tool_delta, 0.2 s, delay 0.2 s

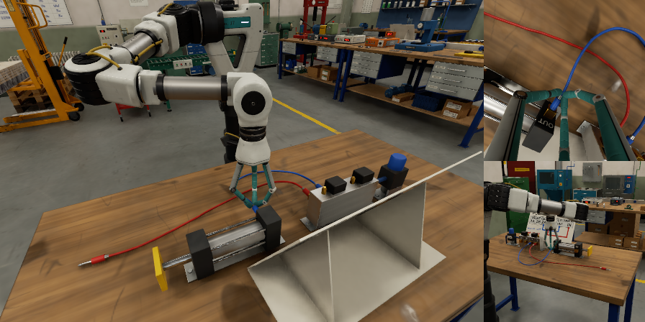R 16 436 475, 0 100 0, 90 0 43, 0, tips 0 -12 198, 0 2 198, -5 3 195. Base. Camera 496, -2 53 85, 100 4 0

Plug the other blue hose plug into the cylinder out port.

R501499499500500500531t500489502i521510502m485509504 B500500500
